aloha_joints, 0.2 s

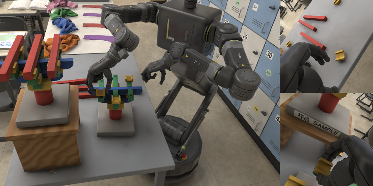R joints 104 2 -93 63 61 -90 106, 636 9 1017, 14 15 -98, 74 -67 0, 29, tips 15 23 124, 24 67 125, 6 67 125, -10 42 56, -22 41 51. L joints 80 42 -83 139 62 -65 34, 302 27 913, 0 0 -100, -42 91 0, 58, tips 15 -10 124, 24 -83 126, 6 -83 125, -10 -40 66, -21 -39 59. Torso joints 258. Base. Camera 1124 593 1571, -63 -50 -60, -65 76 5
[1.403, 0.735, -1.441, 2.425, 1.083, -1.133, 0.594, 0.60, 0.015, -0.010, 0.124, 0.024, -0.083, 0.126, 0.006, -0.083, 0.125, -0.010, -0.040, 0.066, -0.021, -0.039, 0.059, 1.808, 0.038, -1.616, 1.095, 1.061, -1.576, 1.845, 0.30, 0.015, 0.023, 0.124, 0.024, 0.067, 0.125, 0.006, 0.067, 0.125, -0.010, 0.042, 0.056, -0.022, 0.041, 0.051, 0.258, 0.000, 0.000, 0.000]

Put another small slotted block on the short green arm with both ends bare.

[1.403, 0.735, -1.441, 2.426, 1.083, -1.133, 0.594, 0.60, 0.015, -0.011, 0.124, 0.024, -0.083, 0.126, 0.006, -0.084, 0.125, -0.010, -0.040, 0.066, -0.021, -0.039, 0.059, 1.803, 0.043, -1.617, 1.104, 1.057, -1.566, 1.841, 0.15, 0.016, 0.038, 0.120, 0.023, 0.060, 0.124, 0.006, 0.059, 0.122, -0.010, 0.042, 0.056, -0.021, 0.041, 0.052, 0.258, 0.000, 0.000, 0.001]
